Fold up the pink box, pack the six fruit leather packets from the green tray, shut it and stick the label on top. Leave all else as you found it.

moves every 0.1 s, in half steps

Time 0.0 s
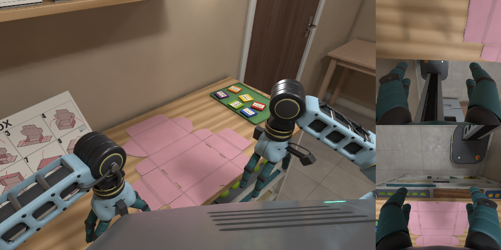C538 R551621351500600500426500433112t519434631i519566631m481566631r481434631e613599321 L463632322500600500574500567112t519566631i519434631m481434631r481566631e419585260

R500498496 L500498496
R500494496 L500494496
R500480498e500482502 L500480498e502482502
R500460498e498464502 L500462498e502464502
R498444498e498448504 L500444498e502448502
R498434496e498440504 L500436496e502440500
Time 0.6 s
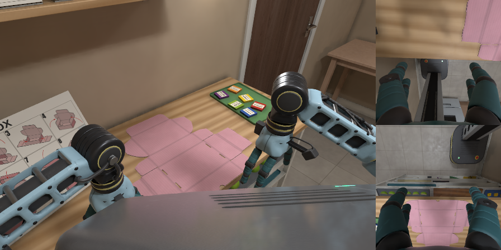C538 R551615351500600500426500433112t519434631i519566631m481566631r481434631e612595322 L463626322500600500574500567112t519566631i519434631m481434631r481566631e419581261

R500434496e500438502 L498436496e502440500
R500444496e500446502 L498444496e500448502
R500460496e503452494 L498460496e500456500
L500478498
hold
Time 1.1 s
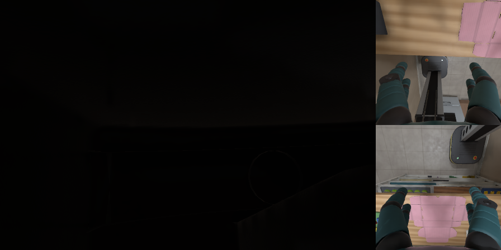C538 R551605351500600500426500433112t519434631i519566631m481566631r481434631e613584321 L463616322500600500574500567112t519566631i519434631m481434631r481566631e419570260

hold
hold
hold
B501497500
B502490500
B503482499
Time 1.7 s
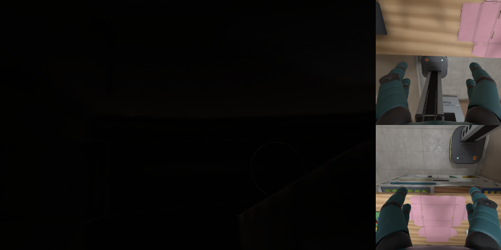C538 R551605351500600500426500433112t519434631i519566631m481566631r481434631e614584323 L464616323500600500574500567112t519566631i519434631m481434631r481566631e420570262

B504474499
B506467499
B508460499
B509455499
B509450499
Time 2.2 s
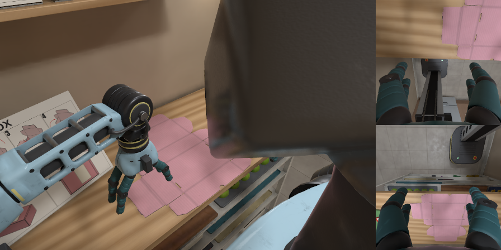C538 R564605367500600500425500433112t519434631i519566631m481566631r481434631e626584338 L476616339500600500574500567112t519566631i519434631m481434631r481566631e432570278

B510446498
B510443498
B510441498
B511439499
B511439499
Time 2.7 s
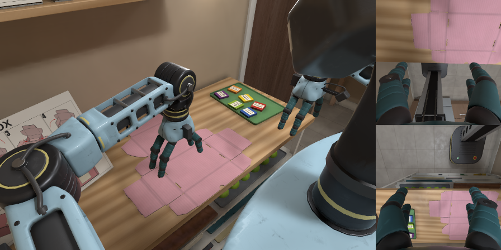C538 R584605392500600500425500434112t519434631i519566631m481566631r481434631e646584362 L497616364500600500575500566112t519566631i519434631m481434631r481566631e451570303

B511441498
B511444498
B510446499
B509450499
B508456499
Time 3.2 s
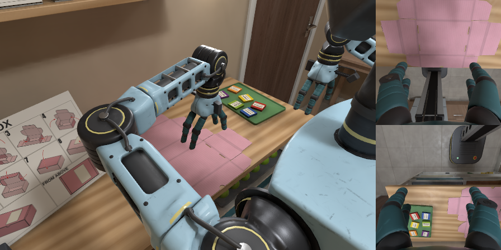C538 R604605416500600500425500434112t519434631i519566631m481566631r481434631e665584386 L516616389500600500575500566112t519566631i519434631m481434631r481566631e470570328

B507462499
L497498494 B506468499
B505474499
B503482499
R498498496 B502490500
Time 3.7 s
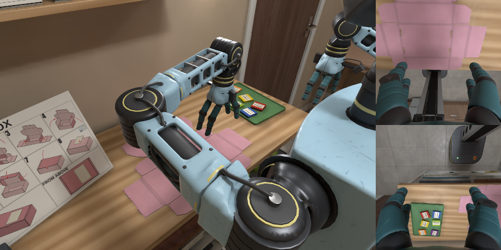C538 R614605429500600500424500434112t519434631i519566631m481566631r481434631e675584398 L526616402500600500575500566112t519566631i519434631m481434631r481566631e480570341

hold
hold
hold
hold
hold
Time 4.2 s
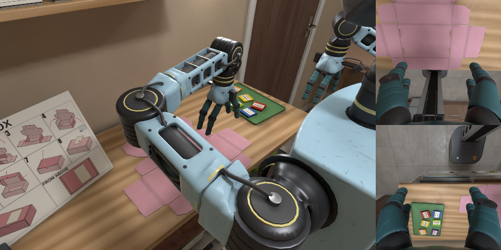C538 R614605429500600500425500434112t519434631i519566631m481566631r481434631e676584399 L526616402500600500575500566112t519566631i519434631m481434631r481566631e481570342

hold
hold
hold
hold
L502500496500502498500
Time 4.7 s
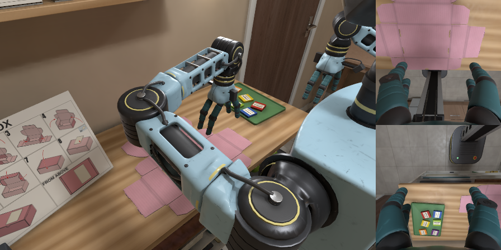C538 R614605430500600500425500434112t519434631i519566631m481566631r481434631e676584399 L526616402500600500575500566112t519566631i519434631m481434631r481566631e481570342

L512502499501506492500
L524504499504512484500e496502498
L538506500507520475500e493498493
L552504499510528463500e487492487
L568500499515534451500e485500486
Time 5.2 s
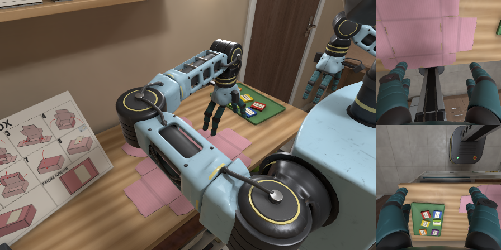C538 R615605430500600500425500434112t519434631i519566631m481566631r481434631e676584399 L532617403513599502581489558112t519566631i519434631m481434631r481566631e480570341

L582492501522538442500e480498480
L592480506529538433500e478500478
L595464510538536426500e475500473
L590444520549528419500e471504469
L577424532559516418500e469506467
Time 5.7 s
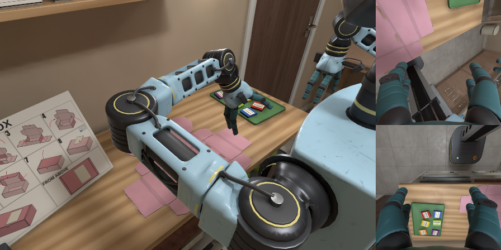C538 R615605430500600500425500434112t519434631i519566631m481566631r481434631e676584399 L552612405557581512576442529112t519566631i519434631m481434631r481566631e476569336

L553410550569498419500e468504462
L519400566574478425500e466502456
L475402584577456436500e467504454
L423414597575434452500e469508454
L373438601558410466500
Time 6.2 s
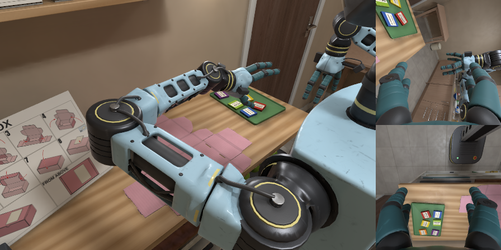C538 R615605430500600500425500434112t519434631i519566631m481566631r481434631e676584399 L556592420580529552537407496112t519566631i519434631m481434631r481566631e469569328

L346464590511390449500e474514459
L358484569452388402500e483518472
L387510546409396352500
L417542523390404323500
L438570501385406317500
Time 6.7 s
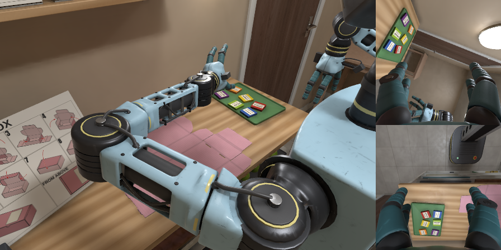C538 R614605430500600500424500434112t519434631i519566631m481566631r481434631e676584399 L529588436536516592460413530112t519566631i519434631m481434631r481566631e466573323

L446592478385404331500
L442600456388402359500
L445600434389408392500e503508506
L457592409388420418500e503508506
L482578387389434432500e505510509
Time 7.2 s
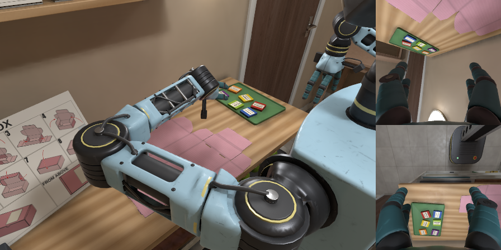C538 R614605430500600500425500434112t519434631i519566631m481566631r481434631e676584399 L517609428513564576401512506112t519566631i519434631m481434631r481566631e466577323

L500562369391448444500e505512509
L490552364398454457500e502514502
L455554371410456478500e497522492
L415562387424456498500e494530483
L394564402438456514500e494532481
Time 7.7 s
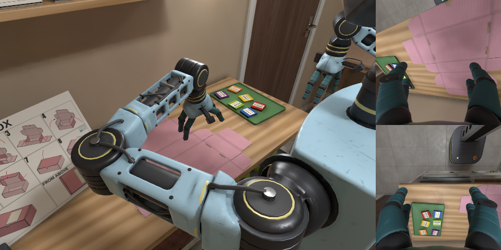C538 R615605430500600500425500434112t519434631i519566631m481566631r481434631e676584399 L510622402515595526413525457112t519566631i519434631m481434631r481566631e465581321

L396558415450462521500e494532479
L413546430462468520500e496524483
L439530447472478515500e496514485
L463516468483486510500e499508494
L482508482
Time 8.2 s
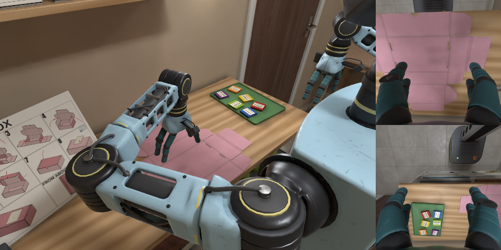C538 R615605430500600500425500434112t519434631i519566631m481566631r481434631e676584399 L493632388501600502423502436112t519566631i519434631m481434631r481566631e464585317

hold
L498500496
hold
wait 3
L500498496
L501498494
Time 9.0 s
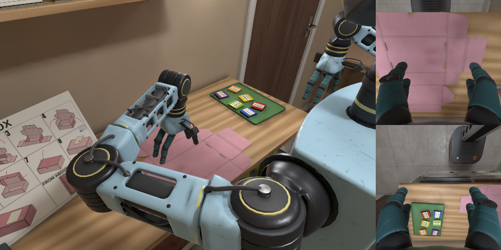C538 R615605430500600500425500434112t519434631i519566631m481566631r481434631e676584399 L493632388500600500424500435112t519566631i519434631m481434631r481566631e464586317

hold
hold
hold
R468512499500540500500t500504500i500496500m500496500r500504500e485506529
R436526499500580500500t500512500i500488500m500488500r500512500e466502555
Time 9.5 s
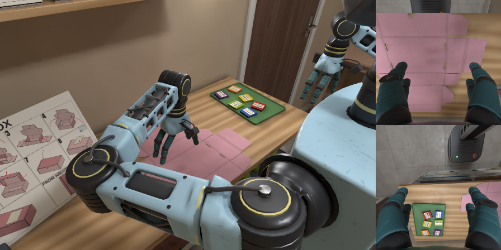C538 R612606430500600500418500443110t519437631i519563631m481563631r481437631e675584400 L493632387500600500424500435112t519566631i519434631m481434631r481566631e464586317

R410534499500612500500t500512500e461492568
R402536498500622500500t500511500i500489500m500489500r500511500e454474570
R400538497502626502500t500511500i500489500m500489500r500511500
R400538497502628502500t500511500i500489500m500489500r500511500
R402538498502628502500t500511500i500490500m500490500r500510500
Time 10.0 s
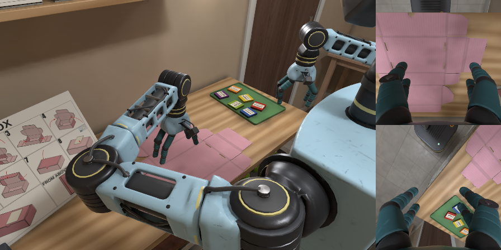C538 R592614430501600500403501526073t519456631i519546632m481546632r481454632e666578414 L493632387500600500424500435112t519566631i519434631m481434631r481566631e464586317

R400538497502628504500t500511500i500490500m500490500r500510500
R400538497502626504500t500511500i500489500m500489500r500511500e424422554
R400538497502628504500t500512500i500489500m500489500r500511500
R402538498502628504500t500505499i500489499m500489499r500511499
R402538498498626504500t500506499i500495499m500495499r500505499e398424535
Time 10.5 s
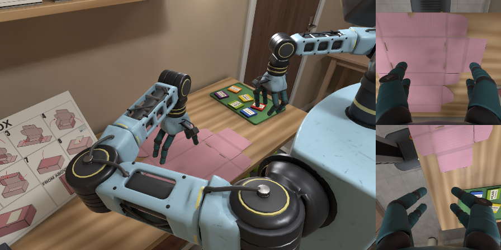C538 R571623431501600500461500592043t519471631i519531631m481531631r481469631e649562426 L493632387500600500424500435112t519566631i519434631m481434631r481566631e464586317

R401538500481622508500t500503500i500494500m500494500r500506500e405438526
R401538502462616514500t500503499i500496499m500496499r500504499e421460520
R403538504450614521500t500509498i500484497m500484497r500516497e438480516
R405540504443612524500t500503499i500495499m500495499r500505499e450492513
R405538504443612526500t500507498i500489497m500489497r500511497e463508512
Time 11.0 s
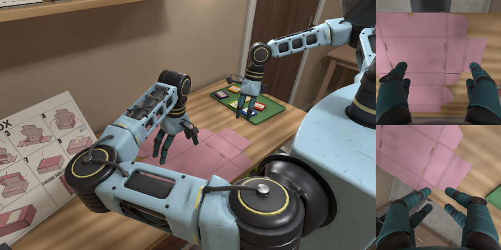C538 R551631431484596476539529587025t519479629i519520630m481520630r481480630e632553431 L493632387500600500424500435112t519566631i519434631m481434631r481566631e464586317

R411536505447606525500t500495502i500506502m500506502r500494502
R435526505462578518500t500495502
R466514502479544512500r500493502
hold
R496498498
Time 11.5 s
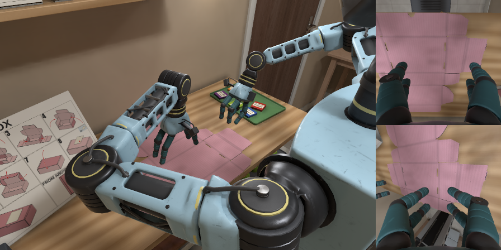C538 R541635431463587468566549556034t519475631i519525631m481525631r481475631e629556432 L493632387500600500424500435112t519566631i519434631m481434631r481566631e463586317

hold
hold
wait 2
R500498496
R501498494
hold
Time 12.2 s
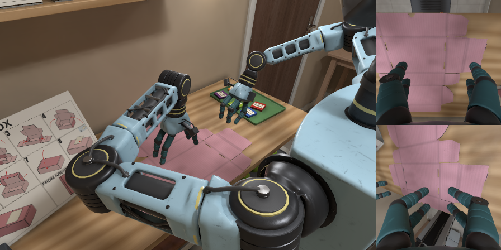C538 R540635431462587468566550556035t519475631i519525631m481525631r481475631e630556432 L493632387500600500424500435112t519566631i519434631m481434631r481566631e463586317

hold
hold
R502498500
R509496509500502500500
R523492527502506498500
R543488549504510498500e529492491
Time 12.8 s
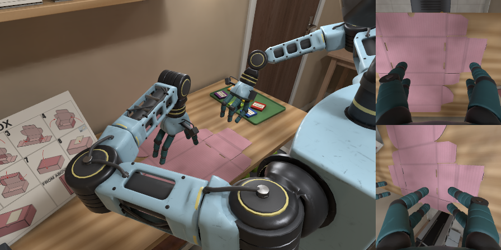C538 R542634434462587469567549555035t519475631i519525631m481525631r481475631e631557432 L492632387500600500424500435112t519566631i519434631m481434631r481566631e463586317

R565482567504514496500e544490485
R586478581502518496500e556494480
R605476588498522498500e569500473
R622478587494524499500e578510468
R633482576490524503500e584524463
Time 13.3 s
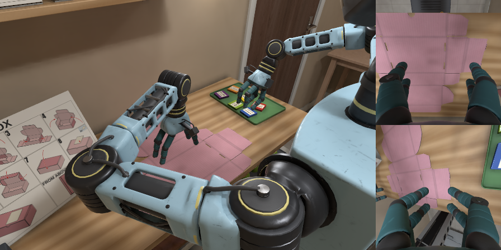C538 R562630451458587474575549545035t519475631i519525631m481525631r481475631e644556427 L493632387500600500424500435112t519566631i519434631m481434631r481566631e463586317

R633492558483522508500e585542461
R623506533476516516500e578560462
R604520505469510523500e564578469
R572532483467502529500e547592473 Le502498504
R534546485471504527500e526604483 L498500498e500500500
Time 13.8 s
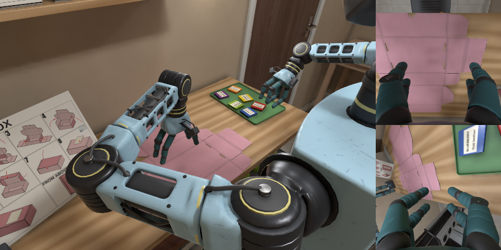C538 R583632457443574464569567527035t519475631i519526631m481525631r481475631e661570419 L493632387500600500424500435112t519566631i519434631m481434631r481566631e463586317

R490556495480508522500e503614494
R450562501486508517500e477620508
R414558499491502513500e452614519
R382548490495496510500e428598531
R363534484499488506500e412578537
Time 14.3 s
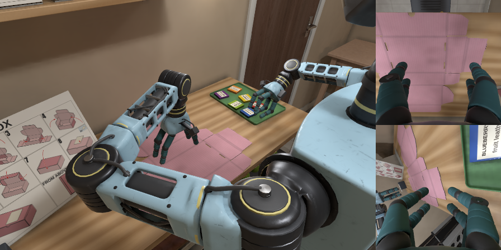C538 R570644456435563459562576519035t519475631i519526631m481525631r481475631e656592420 L493632387500600500424500435112t519566631i519434631m481434631r481566631e463585317

R352518476506482503500e399556542
R350504472510478501500e393534545
R354490471514476499500e391516543
R368482472519478496500e398500537
R384474476521480494500e404488532
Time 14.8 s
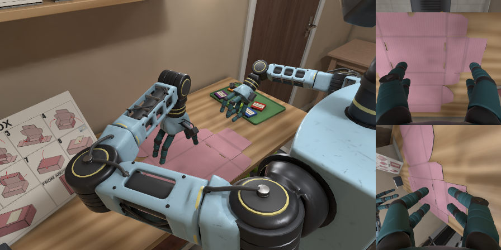C538 R541645452442567453558574534035t519475631i519526631m481525631r481475631e635600429 L492632387500600500424500435112t519566631i519434631m481434631r481566631e463586317

R404472478521482494500e417480525
R423474482521484496500e434478519
R443478486517488496500e448482513
R463484492512492497500e463486508
R481490494
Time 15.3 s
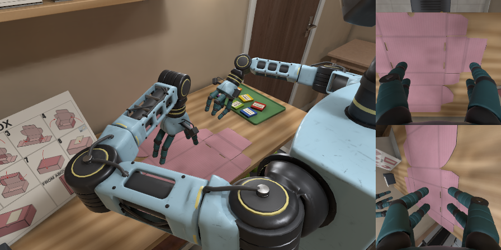C538 R527641449449574456557567548035t519475631i519526631m481525631r481475631e622596433 L492632387500600500424500435112t519566631i519434631m481434631r481566631e463585317

hold
hold
hold
R500524500 L500526518t500498500i500502500m500502500r500498500
R500548502 L502556538t500497501i500505502m500505502r500495502
R502570504 L502578555500498500500t500487504i500520505m500520505r500480505
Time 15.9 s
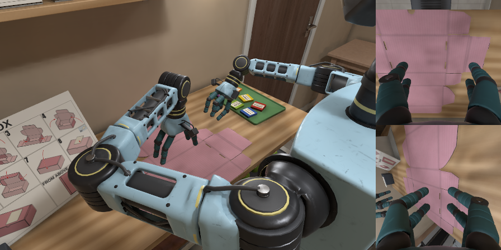C538 R527644449449574456556567548035t519475631i519526631m481525631r481475631e620597433 L493635390500600500424500435112t519564631i519436631m481436631r481564632e465587319

R502572504 L502584559t500496501i500506502m500506502r500494502
R502552502 L503584553t500488502i500519503m500519503r500481503
R502528498 L504580541t500504497i500493496m500493496r500507496
L503574524t500497500i500506500m500506500r500494500
L501566510t500506498i500489497m500489497r500511497
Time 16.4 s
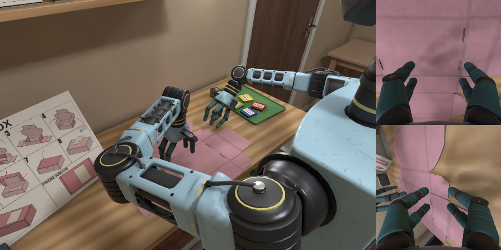C538 R527654450449574456556567548035t519475631i519526631m481525631r481475631e618600432 L493652400501600499424500435093t519557633i519447634m481447634r481553634e471594327

L500554502i500492497m500492497r500508497
L500544498t500505498
L500536498
L500528498
L500518496i500499500m500499500r500501500
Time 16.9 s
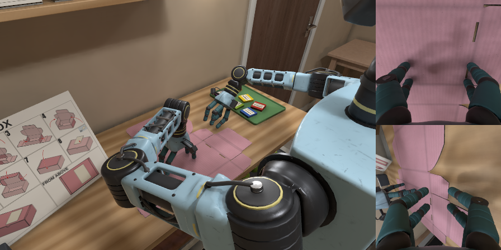C538 R527654450449574456556567548035t519475631i519526631m481525631r481475631e618600432 L493662401500600500424500435106t519561631i519439631m481439631r481561631e473598328

hold
hold
hold
R494510495
R491518491 Lt500499501
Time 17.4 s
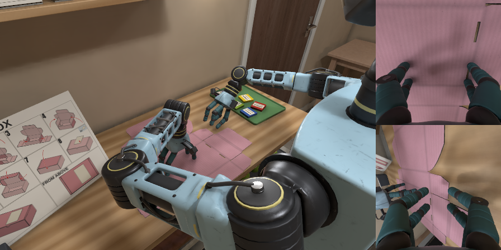C538 R527654450449574456556567548035t519475631i519526631m481525631r481475631e618601432 L493662401500600500424500435106t519561631i519439631m481439631r481561631e473598327

R489528489
R487528487
R487520487
R485510486
R485502486
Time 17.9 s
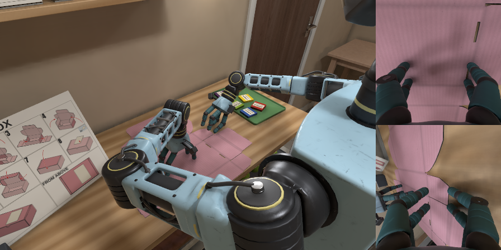C538 R524659448449574456556567548034t519475631i519525631m481525631r481475631e616603431 L493662401500600500424500435106t519561631i519439631m481439631r481561631e473598327

R486500484i500501500m500501500 Li500501501m500501501
R489500489
hold
Lt500499500
R493500493
R493494493
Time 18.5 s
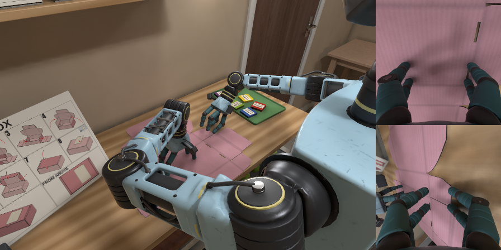C538 R523658447449575457557567548035t519475631i519526631m481526631r481475631e615603431 L493662401500600500424500435106t519561631i519439632m481439632r481561631e473598327

R493486491 Lr500499501
R493478491
R493472491m500498500 Lm500500499
R491468489i500497499m500496499 Li500500499
R487466487i500496499
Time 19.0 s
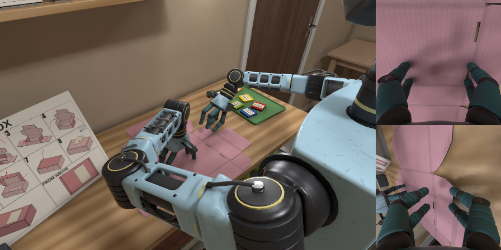C538 R523655446449575457557567548038t519475631i519529632m481529632r481475631e616602431 L493662401500600500424500435106t519561631i519439631m481439631r481562631e473598327

R484464484i500495499m500495499 Lr500499500
R480464480i500495499m500494499 Lt500498500m500499500
R476466477i500498500m500498500
R473470473500500500500i500501500e487486505 L500506498
R467476468m500501501 Lt500499501i500500501
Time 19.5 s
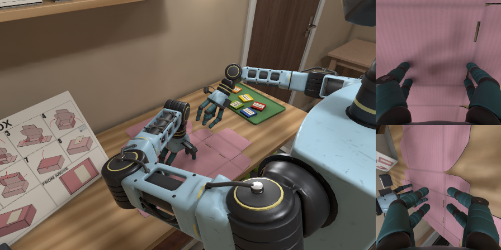C538 R518648443449574457557567548034t519475631i519525631m481524631r481475631e615600432 L493662401500600500424500435105t519560631i519439630m481439631r481561631e473598327

R463482466m500501500
R460490464 Lm500500501
R460496464t500505500i500496500m500495500r500505500 Lr500498500
R465502468507500495500 Lt500499500
R474508477511500487500t500505500i500496500r500505500
